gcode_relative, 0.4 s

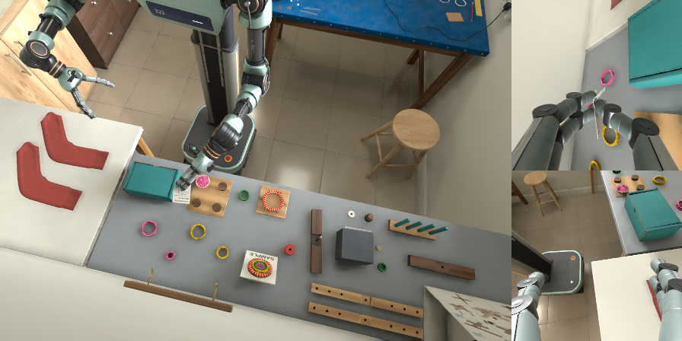R 392 -264 181, 1 67 -74, 100 -1 0, 126, tips 0 -75 146, 12 74 147, -12 74 146. L 607 160 165, 72 -46 -53, -63 -11 -77, 0, tips 0 5 145, 12 -8 147, -12 -6 147. Base. Camera 861 476 1131, -37 -9 -92, -31 95 3

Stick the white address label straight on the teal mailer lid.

T1 G91 G1 X0.1 Y0.4 Z0.1
T2 G91 G1 X0.1 Y0.4 Z-0.2
T2 M100 (thumb) 0.0 0.9 0.4
M100 (base) -20.3 -94.7 -2.0
